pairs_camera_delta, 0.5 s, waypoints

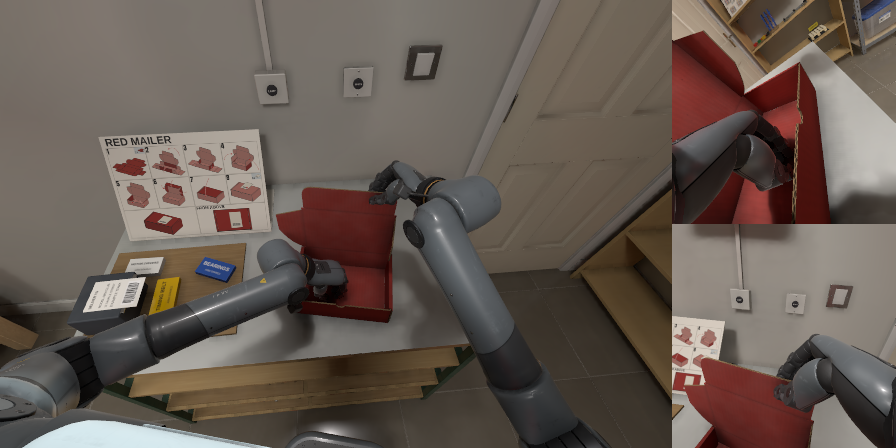R 82 -59 621, -55 34 76, 11 -87 47, 0, tips 17 39 123, 24 54 124, 6 52 124, -13 51 122. L -13 180 761, 0 64 77, -93 29 -23, 10, tips 17 -34 124, 25 -60 125, 6 -60 125, -14 -60 121. Base. Head 9 50. Camera 1516, 0 -65 -76

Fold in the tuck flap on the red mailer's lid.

R: position x=+0 y=-4 z=+6 rotation rx=-0.1 ry=+0.0 rz=+0.1 grip=+1 thumb thumb_x=+4 thumb_y=+26 thumb_z=-12 index index_x=-1 index_y=-15 index_z=-7 middle middle_x=+0 middle_y=-8 middle_z=-4 ring ring_x=+0 ring_y=-6 ring_z=-3 | L: position x=-3 y=+13 z=+11 rotation rx=-0.5 ry=+0.0 rz=-0.1 grip=+4 thumb thumb_x=+1 thumb_y=+4 thumb_z=+1 index index_x=+0 index_y=-1 index_z=+0 middle middle_x=+0 middle_y=+0 middle_z=+0 ring ring_x=+0 ring_y=+0 ring_z=+0 | base forward=+0 left=+0 turn_left=+0.0 | head pan=-0.1 tilt=+0.0
